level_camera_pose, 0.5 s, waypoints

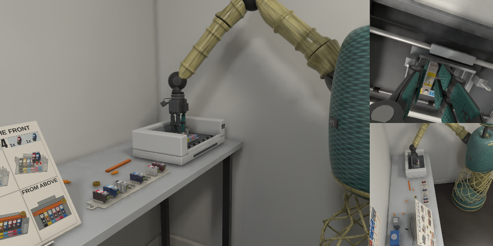R -36 308 1379, -1 100 -1, 52 1 86, 23. Base. Camera 409, 0 20 98, 100 2 0
R491577595499600499552501586023 B500500500

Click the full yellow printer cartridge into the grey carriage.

R491575594499600499552501586021
